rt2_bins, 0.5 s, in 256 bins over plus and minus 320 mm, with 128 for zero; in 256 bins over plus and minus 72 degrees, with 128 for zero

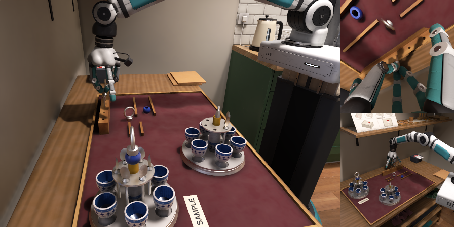R 785 -209 123, 10 -2 -99, 96 -24 11, 4, tips 0 -9 147, 100 -32 139, 7 8 147, -7 8 147, -100 -32 139. Base. Camera 937 601 431, -42 -79 -45, -89 45 4

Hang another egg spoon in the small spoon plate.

0 109 132 147 128 128 128 255 128 128 128 128 128 128 128 128 128 128 128 128 128 128 128 128 128 128
